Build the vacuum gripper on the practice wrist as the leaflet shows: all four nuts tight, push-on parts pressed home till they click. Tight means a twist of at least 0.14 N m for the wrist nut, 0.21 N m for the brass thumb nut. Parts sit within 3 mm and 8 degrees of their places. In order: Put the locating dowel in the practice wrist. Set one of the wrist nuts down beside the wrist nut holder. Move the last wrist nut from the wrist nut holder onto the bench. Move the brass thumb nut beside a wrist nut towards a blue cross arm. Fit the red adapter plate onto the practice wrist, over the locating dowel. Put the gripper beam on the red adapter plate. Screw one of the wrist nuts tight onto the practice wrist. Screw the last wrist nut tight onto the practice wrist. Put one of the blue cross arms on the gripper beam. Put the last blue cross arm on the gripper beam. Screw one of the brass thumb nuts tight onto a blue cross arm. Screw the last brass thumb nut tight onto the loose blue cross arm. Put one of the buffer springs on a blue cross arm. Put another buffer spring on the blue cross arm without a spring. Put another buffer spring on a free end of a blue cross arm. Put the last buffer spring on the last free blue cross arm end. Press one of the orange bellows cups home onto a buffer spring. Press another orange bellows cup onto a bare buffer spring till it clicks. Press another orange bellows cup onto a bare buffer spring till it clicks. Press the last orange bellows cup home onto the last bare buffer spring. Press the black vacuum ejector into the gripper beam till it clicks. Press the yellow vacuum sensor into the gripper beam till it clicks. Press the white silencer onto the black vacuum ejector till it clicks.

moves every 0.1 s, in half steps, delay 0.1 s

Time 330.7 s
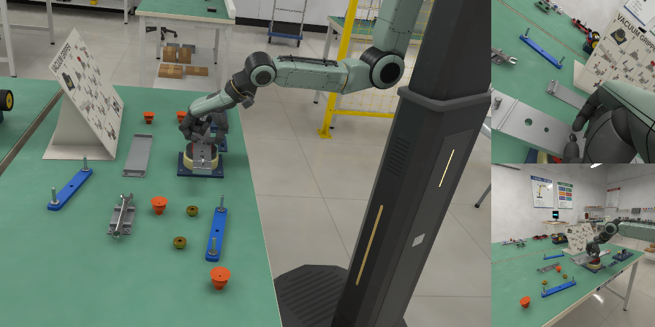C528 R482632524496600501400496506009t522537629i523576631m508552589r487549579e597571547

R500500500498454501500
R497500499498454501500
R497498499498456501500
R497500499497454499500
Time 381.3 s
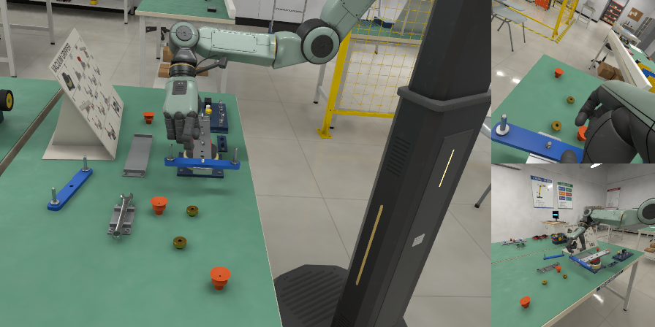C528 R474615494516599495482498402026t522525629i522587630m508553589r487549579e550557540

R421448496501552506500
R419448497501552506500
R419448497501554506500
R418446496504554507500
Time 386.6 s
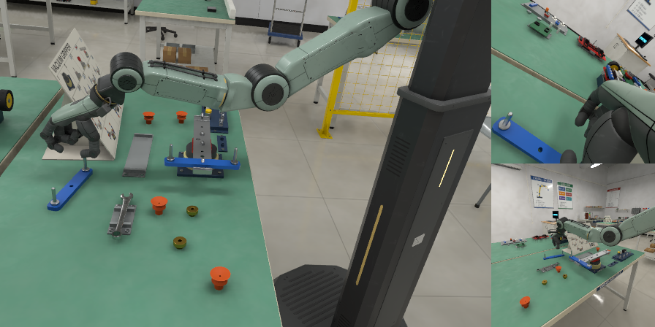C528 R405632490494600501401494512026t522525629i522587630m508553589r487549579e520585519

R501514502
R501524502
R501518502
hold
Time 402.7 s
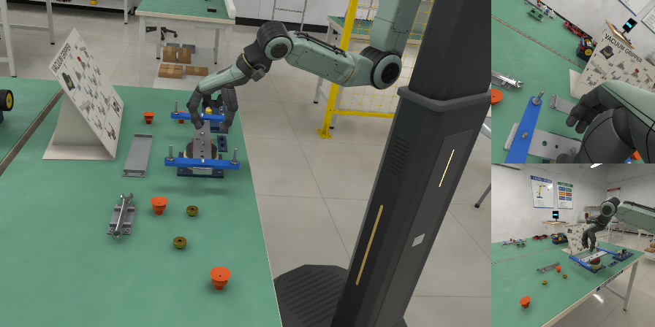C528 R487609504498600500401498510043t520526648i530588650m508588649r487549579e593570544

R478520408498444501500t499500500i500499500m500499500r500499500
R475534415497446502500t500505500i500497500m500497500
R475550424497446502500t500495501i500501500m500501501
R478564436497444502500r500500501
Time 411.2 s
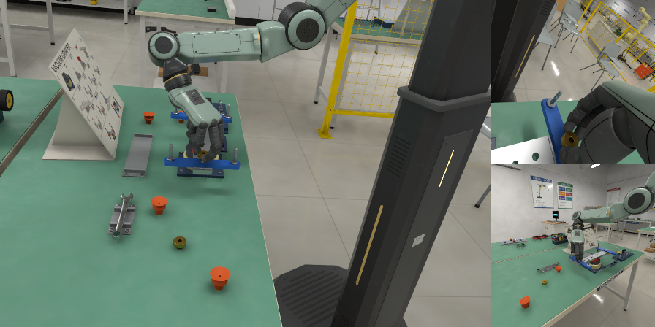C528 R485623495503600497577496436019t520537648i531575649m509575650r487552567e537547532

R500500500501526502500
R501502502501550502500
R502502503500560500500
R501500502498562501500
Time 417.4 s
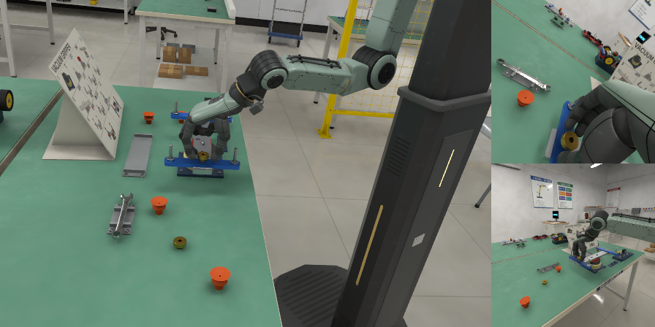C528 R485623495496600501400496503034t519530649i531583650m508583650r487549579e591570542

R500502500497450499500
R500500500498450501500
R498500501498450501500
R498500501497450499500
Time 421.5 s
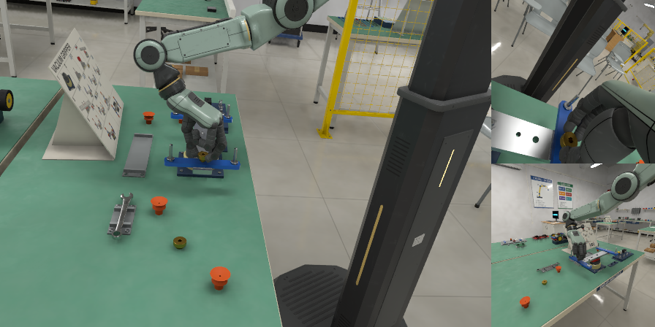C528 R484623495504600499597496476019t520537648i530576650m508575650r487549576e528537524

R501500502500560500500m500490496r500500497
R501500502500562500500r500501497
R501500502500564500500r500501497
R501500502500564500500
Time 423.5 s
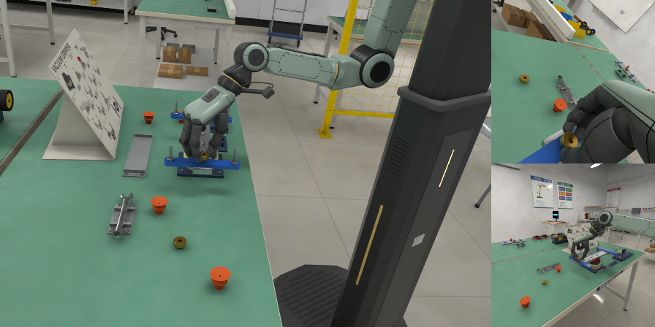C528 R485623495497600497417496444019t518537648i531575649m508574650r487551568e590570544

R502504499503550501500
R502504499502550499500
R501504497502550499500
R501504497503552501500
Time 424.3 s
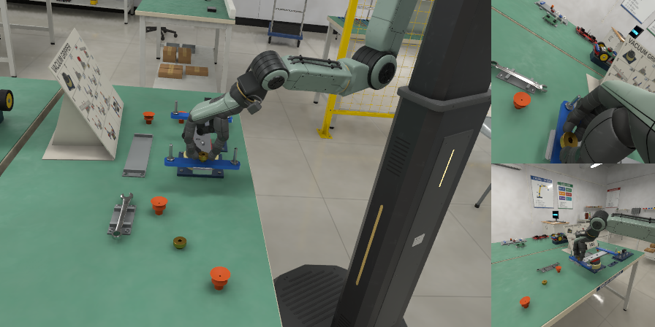C528 R485623495496600500404496527018t519537648i531575650m508574650r487551568e588570539

R499504498503562498500
R499504498503562498500
R499504498502564496500
R499504498502564496500
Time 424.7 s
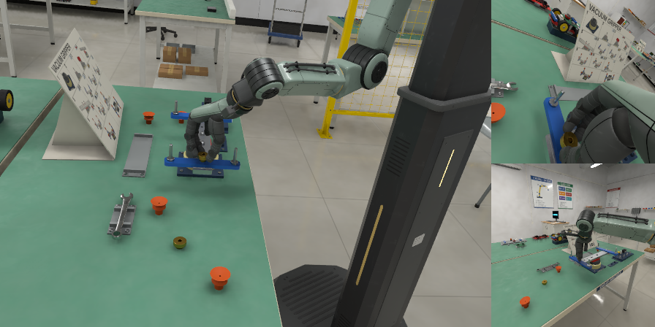C528 R485623495496600502427496568018t519537648i531575650m508574650r487551568e577566529

R499502498503562498500
R499502498502562499500
R499502498501562497500
R499502498502562496500
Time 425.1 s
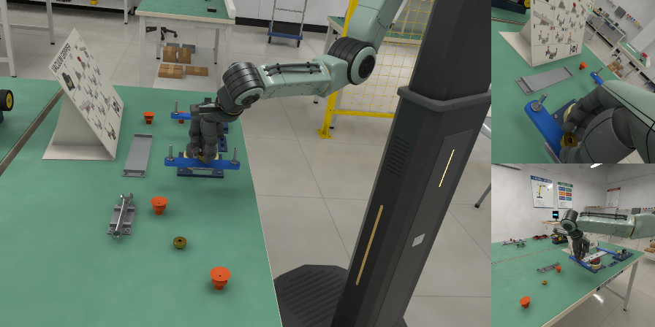C528 R485623494497600503462496592018t519537648i531575650m508574650r487551568e568562521

R497502499502562496500
R497500499501550497500
R500500500501526497500
hold
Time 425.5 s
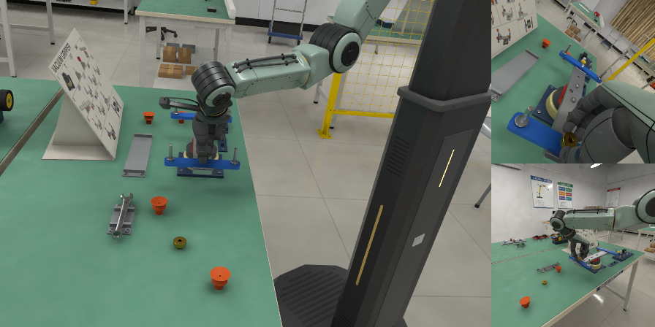C528 R485623494500600504508496600018t519537648i531575650m508574650r487551568e554553512

hold
Rt503516496i498492498m500493498
R500502500t501506499i499497499m500497499
R500502500500498500500t499500500i500501500m500501500
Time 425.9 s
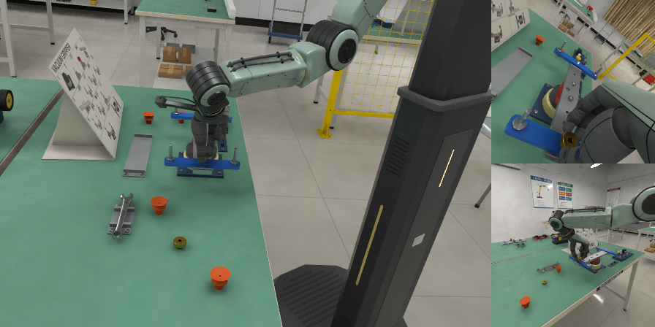C528 R485623494501600504509496600019t519537649i531575650m508574650r487551568e554552512

R500502500500494500500t500499500
R500502500500472500500i500501500m500501500
R500502500500450500500t500499500
R503502501500440500500t500498500i500502500m500502500
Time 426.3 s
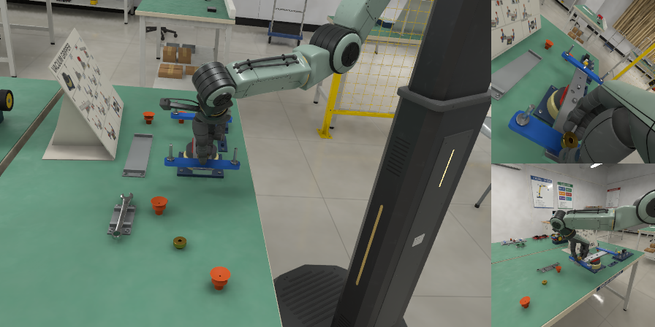C528 R485623494500600504494496600023t519535649i531577650m508576650r487551568e556554514

R503500501498438501500t500494499i500506500m500507499r500499503
R503500501498438501500t500495500m500508499r500499506
R501502502501438502500m500505500r500497508
R500502500499438503500m500501500r500498508
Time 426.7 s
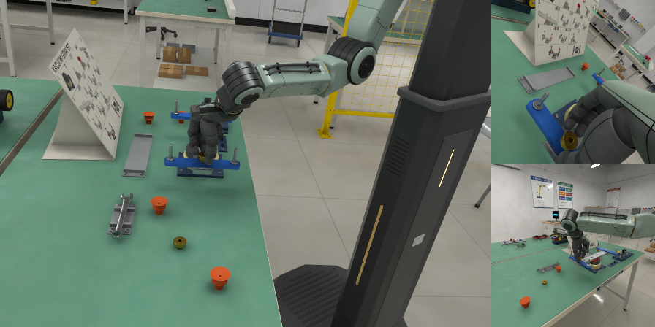C528 R485623494499600503448497586034t519530648i531582650m508583649r487550572e569563522

R501500502498438501500i499500500
R502500503498436501500m500499500r500500503
R501502502498438501500
R501502502499438503500r500500501
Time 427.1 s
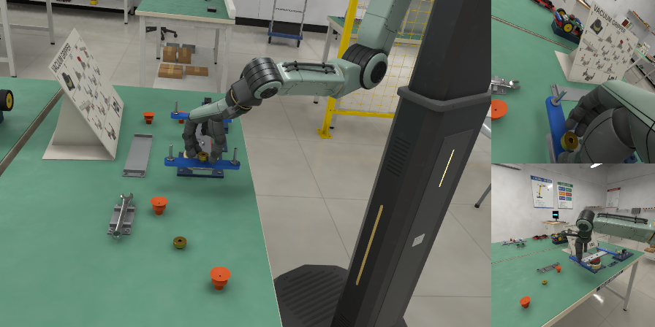C528 R485623495498600502414497551035t519529649i531583650m508583649r487548579e581568533

R501502502499438503500
R501500502498440501500
R500500500497442499500
R498500501498446501500
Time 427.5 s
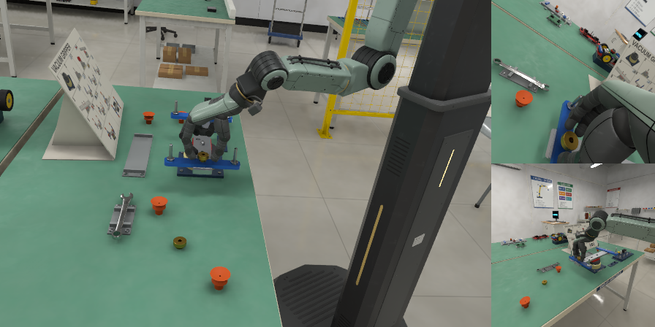C528 R485623495497600501400497507035t519529649i530583650m508583650r487548579e590570541

R498500501498448501500
R501502502497450499500
R501500502497450499500
R498500501498450501500
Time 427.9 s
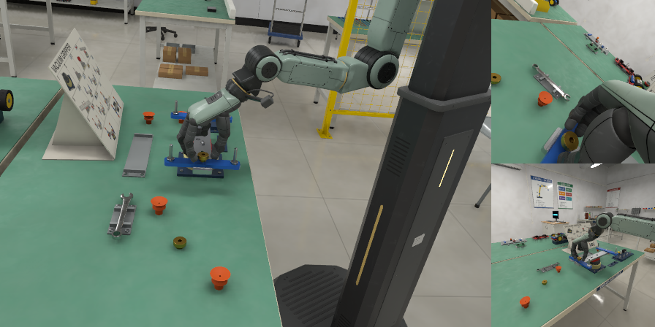C528 R485623495497600500406497467035t519529649i530583650m508583650r487548579e593570544

R498500501498450501500
R498500501497450499500
R498500501499446498500
R498500501500442500500
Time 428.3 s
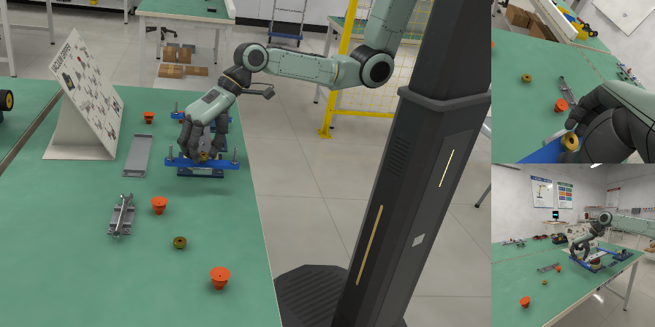C528 R485623495497600498429496429035t519529649i530583650m508583650r487548579e587570544

R498500501500442500500
R498498501499440498500
R498498501499438498500
R498500501499438498500
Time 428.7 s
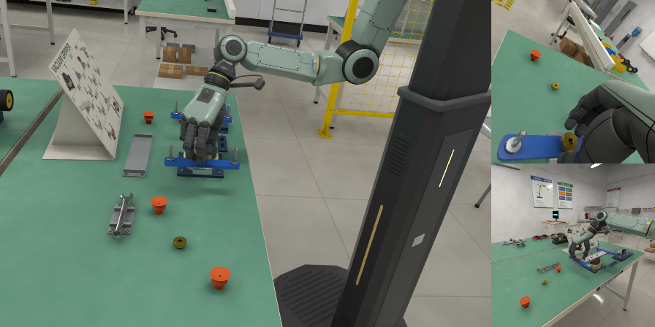C528 R485623495498600496463496407035t519529649i530583650m508583650r487548579e579568543

R498500501501438497500
R498500501502436499500
R500500500502436499500
R500498500501438497500
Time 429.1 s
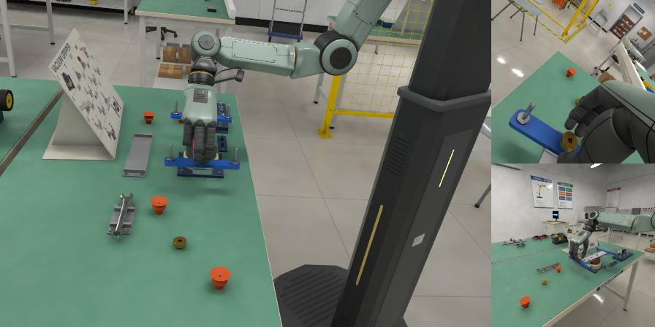C528 R485623495499600496511496401035t519529649i530583650m508583650r487548579e563564542

R500498500501438497500
R500498500501438497500
R499500498502438499500
R499500498502438499500
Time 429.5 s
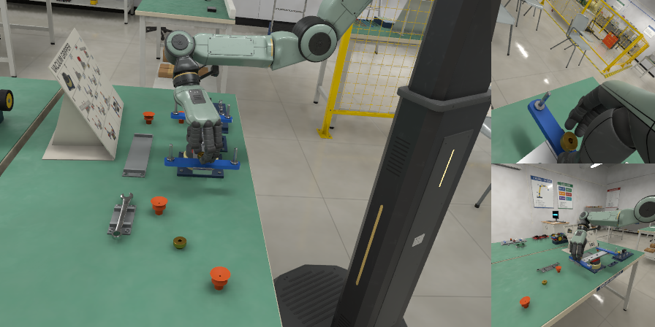C528 R485623495502600496556496417035t519529649i530583650m508583650r487548579e547555537

R500498500502438499500
R500498500502438499500
R499498498500438500500
R499498498500438500500
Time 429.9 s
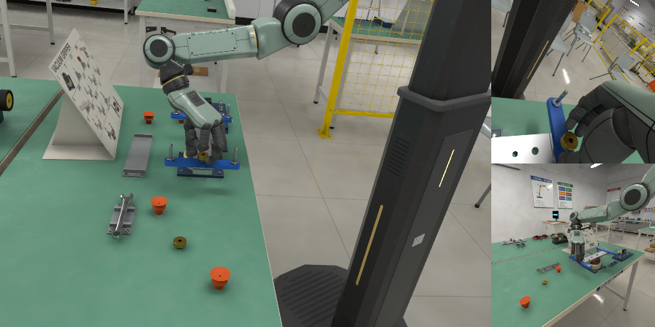C528 R484624495503600497588496452035t519529649i530583650m508583650r487548579e533544530

R499498498503448501500
R502498499503472501500
hold
hold
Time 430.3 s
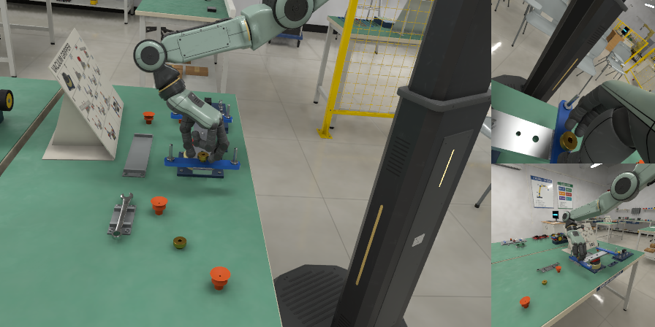C528 R484623495504600499598496481035t519529649i530583650m508583650r487548579e526534522

hold
Rt501504500i500498500m500498500
Rt501506500i500496500m500496500
Ri500496500m500496500
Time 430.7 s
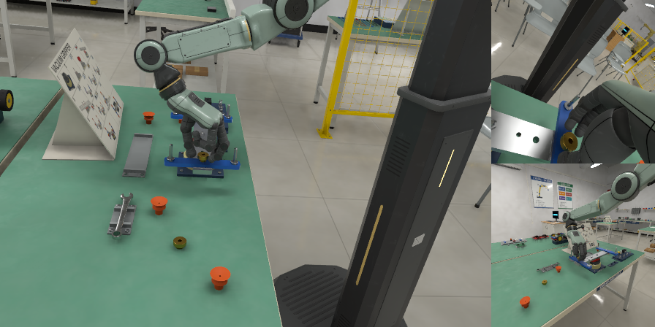C528 R485623495504600499598496481032t519531649i530582650m508582650r487548579e526534522

Rt500505500i500496500m500496500
Rt500504500i500496500m500496500
Rt500499500i500496500m500496500
Ri500495500m500496500
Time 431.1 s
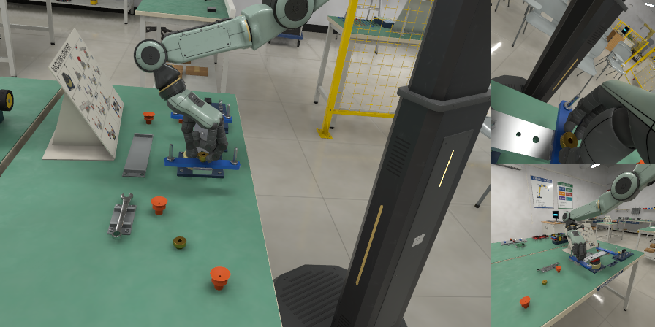C528 R484623495504600499598496481022t519535649i531577650m508576650r487548579e526534522

R500500500t500505499i500499500m500499500
Rt501513497i500497499m500497499r500500498
Rt502520495i499493497m500494497r500500496
R500500500500510500500t502520494i499491497m500492496
R500500500500534500500i498490497m500491496r500500496
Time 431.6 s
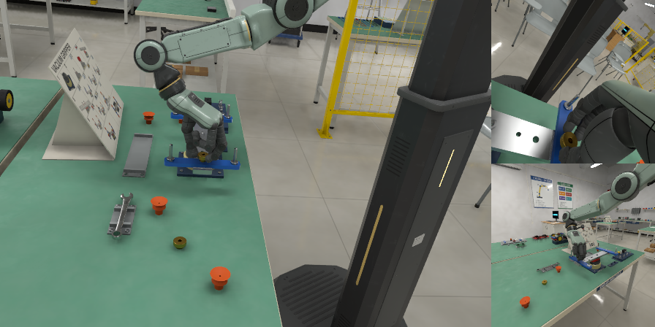C528 R484623495504600499598496481020t519537649i531576650m508575650r487548578e526534522

R501500502500554500500r500500497
R502500503500562500500r500500497
R501500502500562500500r500501497
R501500502500562500500
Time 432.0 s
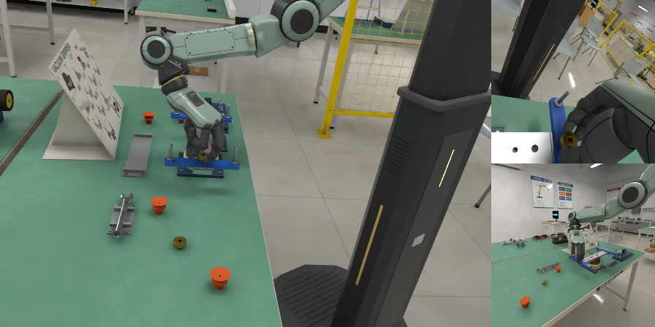C528 R484623495503600498585497448019t519538649i531576650m508575649r487548573e533544529

R503500501498562501500r500501497
R503500501498562501500
R503500501498562501500r500501497
R503500501500562500500
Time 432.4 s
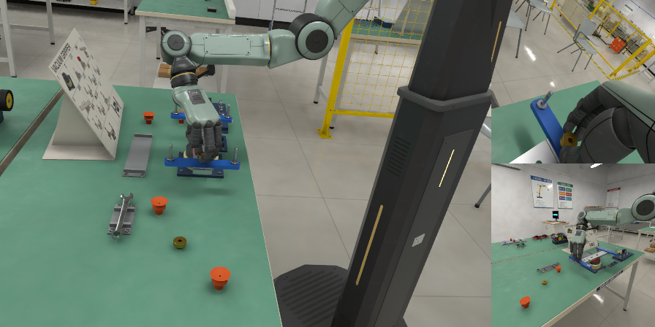C528 R484623495502600497545497411019t519537649i531576650m508575649r487550569e550557538

R503500501500562500500
R502502499500562500500r500502499
R502502499498562501500
R502502499499562503500
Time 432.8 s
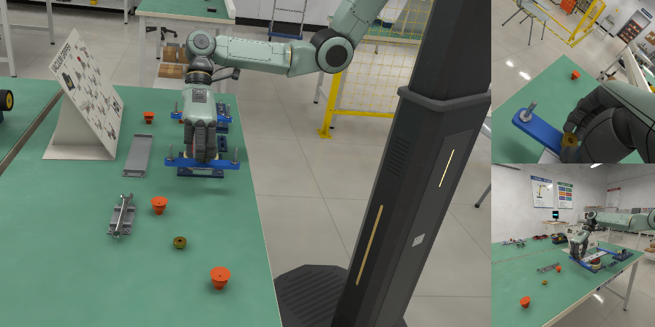C528 R485623495501600497505497400019t519537649i531575650m508575649r487551568e562563541

R502502499501562502500
R502502499500562500500
R501502497500562500500
R501502497501560502500
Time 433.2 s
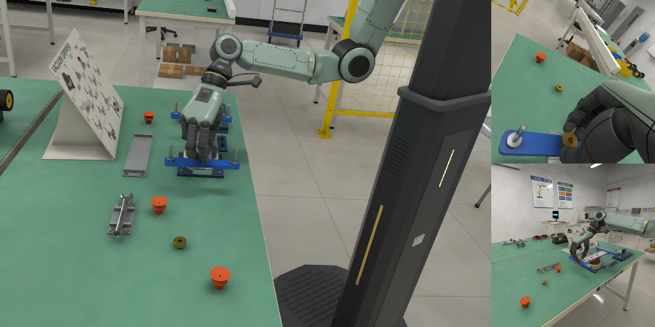C528 R485623495499600496452496412019t519537649i531575650m508575649r487552567e581569544

R501502497503558501500
R501502497503556501500t504520494
R501504497501554502500
R501504497501552502500
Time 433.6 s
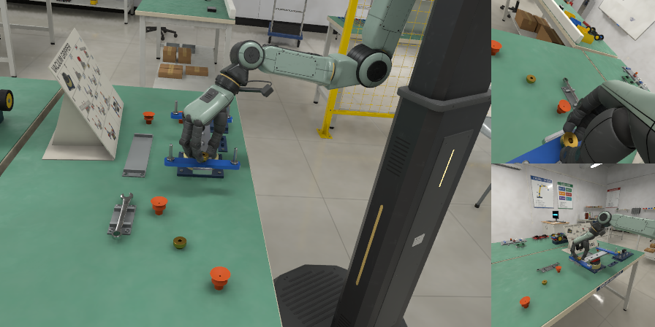C528 R485623495498600497422497437019t519537649i531575650m508575649r487552567e589570544

R501504497503550501500
R501504497503550501500
R501504497503550501500
R501504497503550501500
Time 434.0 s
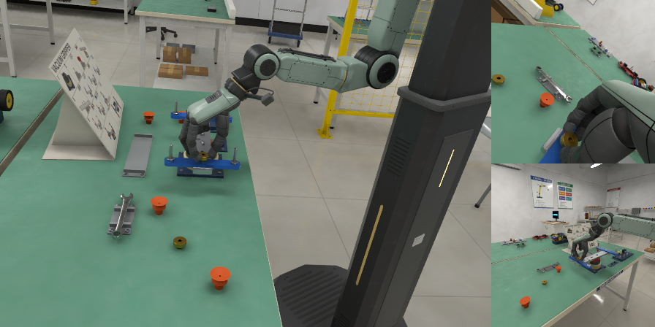C528 R485623495496600498404496472019t519537649i531575650m508575649r487552567e593570544

R499504498502552499500
R499504498502554499500
R501504497504558500500
R501504497503560498500
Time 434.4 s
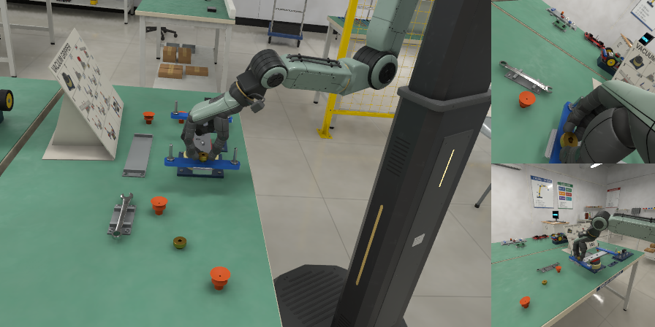C528 R485623495496600499401496512019t519537649i531575650m508575649r487552567e591570542

R499504498503562498500
R499504498503562498500
R499504498503562498500
R499504498503564498500
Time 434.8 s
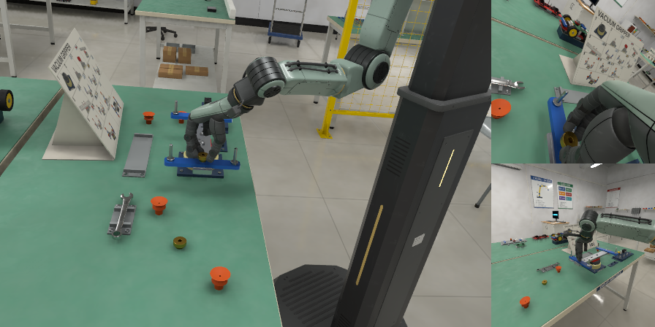C528 R485623495496600501421496561019t519537649i531575650m508574649r487552567e580567531

R499502498503564498500
R499502498502562496500
R499502498502562496500
R497502499502562496500
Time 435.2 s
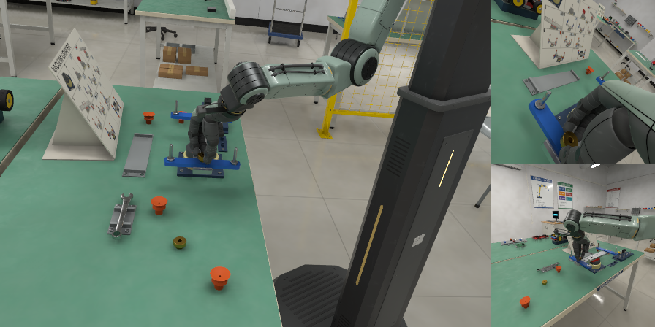C528 R485623494498600502453497588019t519537649i531575650m508575649r487552567e570563523

R497502499501562497500
R497502499502562499500
R500500500502546496500
R500500500
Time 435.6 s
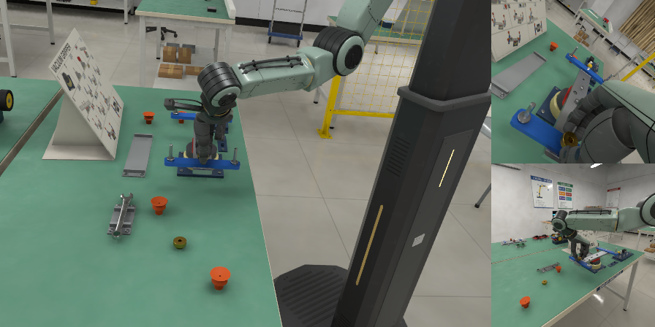C528 R485623494499600503500497600019t519537649i531575650m508575649r487552567e557555514

R500500500501504497500
hold
Rt504519494m499493497
Rt501509498i499495499m500497499
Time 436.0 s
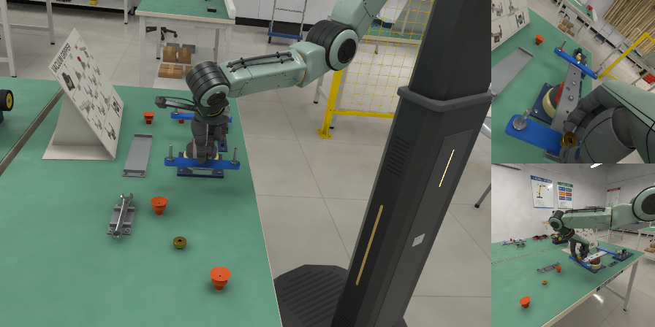C528 R485623494500600504509496600019t520537649i531575650m508574649r487552567e553552512

R500502500500498500500t499500500i500499500m501500500
Rt500499500i500501500m501501500
Rt500499500m500501500
R500502500500482500500i500501500
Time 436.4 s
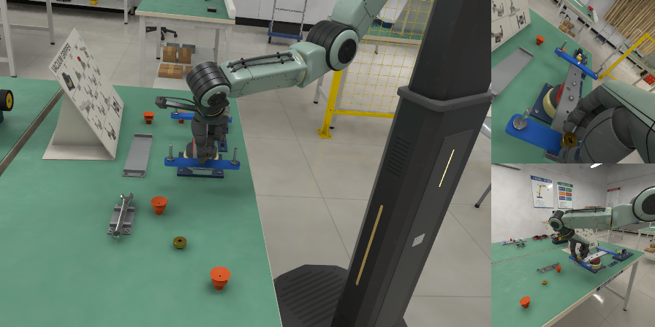C528 R485623494500600504508496600022t520535649i531577650m509576649r487552567e554553512

R500502500500458500500t500499500i500501500m500502500
R501500502500444500500t500494500i500505500m500506500r500499501
R503500501500438500500t500493500i500506500m500507500r500498506
R503500501498436501500t500495500i500504500r500496508
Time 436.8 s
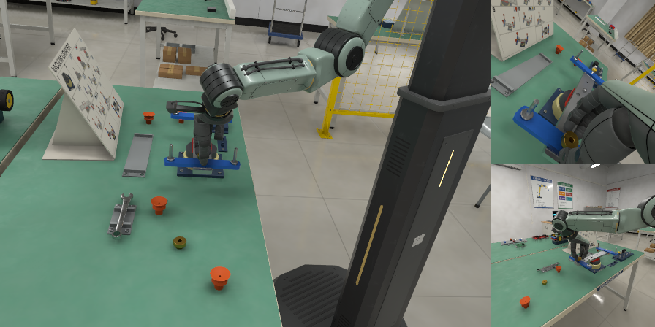C528 R485623494500600504481496598026t519534649i531579650m508579649r487552567e561558516

R501502502499436503500t500499500m500501501r500497508
R501502502499438503500r500499506
R501500502498438501500m500499500r500500504
R501500502498438501500r500500503
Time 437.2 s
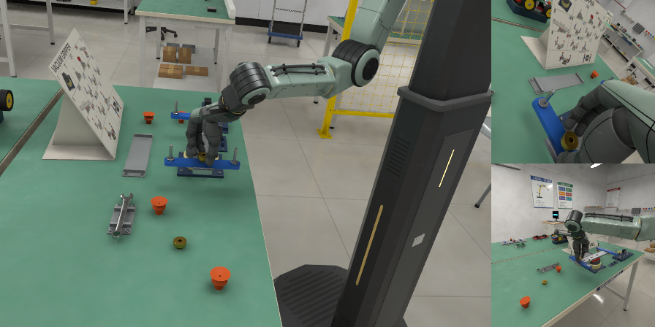C528 R485624494498600503437496578035t519529649i531583650m508583650r487548577e575565526

R501502502499438503500
R501502502498438501500
R501500502498438501500
R500500500498440501500
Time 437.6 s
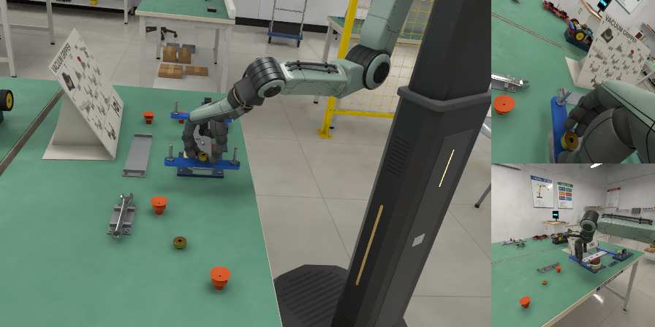C528 R485624495497600502408497539034t519529649i531583650m508583650r487548580e585569536

R500500500498442501500
R498500501497444502500
R499500503497448502500
R499500503498450501500
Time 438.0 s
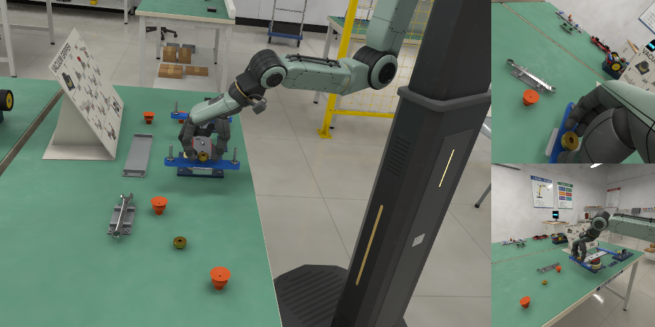C528 R485623495496600501400496495034t519529649i531583650m508583650r487548580e592570543

R500500500497450499500
R500500500497450499500
R498500501498450501500
R498500501498448501500
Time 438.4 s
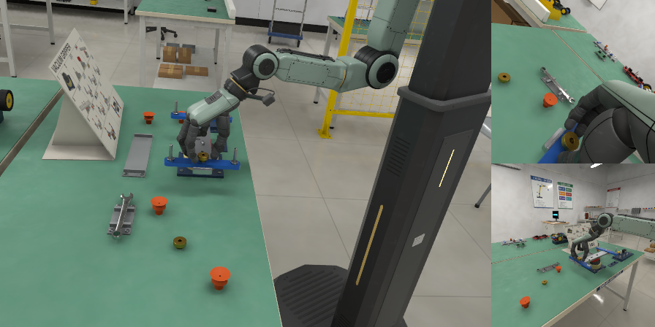C528 R485623495497600499410496458034t519530649i531583650m508583650r487548580e592570544

R498500501499446498500
R498500501499444498500
R498498501500442500500
R498498501500440500500
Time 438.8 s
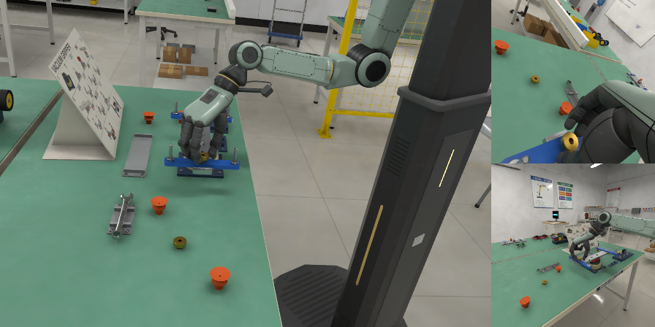C528 R485624495497600497434496425034t519530649i531583650m508583650r487548580e586570544

R498500501499438498500
R499500503499438498500
R498500501499438498500
R498500501501438497500
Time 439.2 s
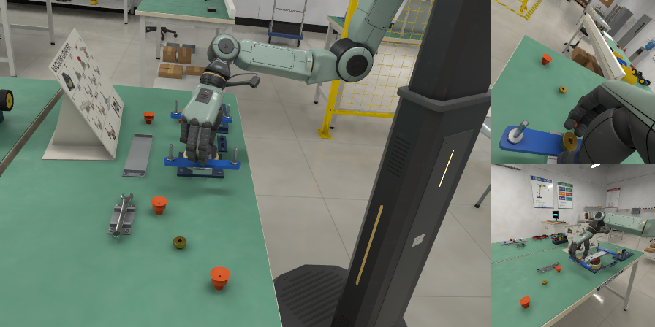C528 R485624495498600496476496403034t519530649i531583650m508583650r487548580e573567543

R500498500502438499500
R500498500502438499500
R500498500501436497500
R499500498501436497500
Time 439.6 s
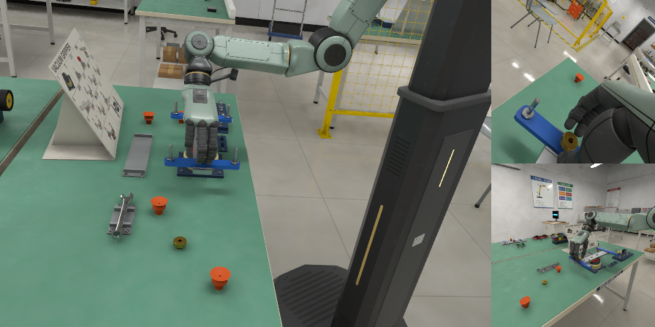C528 R485624495500600496529496404034t519530649i531583650m508583650r487548580e553559539

R497500499502438499500
R498498501502438499500
R500498500502438499500
R501498497502438499500
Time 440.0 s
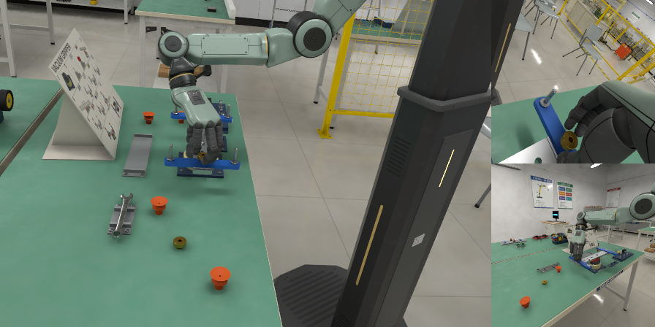C528 R484624495502600496566496425034t519530649i531583650m508583650r487548580e541551535

R501498497502438499500
R499498498502438499500
R499498498500440500500
R500498500500462500500
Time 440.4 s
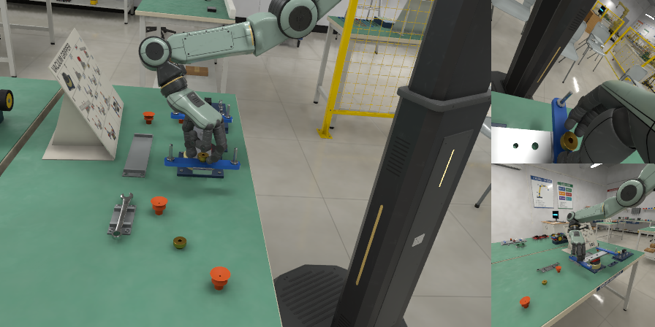C528 R484624495504600498594496465034t519530649i531583650m508583650r487548580e529538526

R503498501503488501500
hold
hold
Rt500502500i500498500m500499500
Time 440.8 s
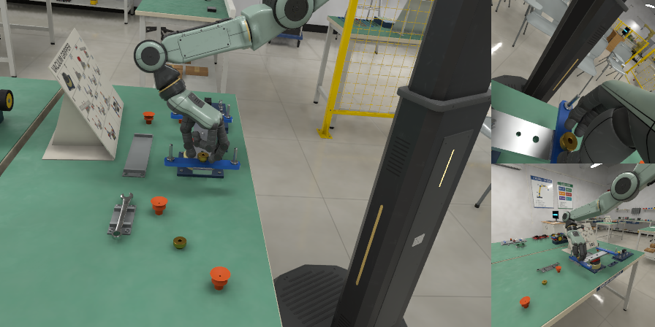C528 R485623495504600499598496481034t519530649i531583650m508583650r487548580e526534522

Rt500506500i500494500m500495500
hold
R500500500t500505500i500494500m500495500
Rt500505500i500494500m500495500
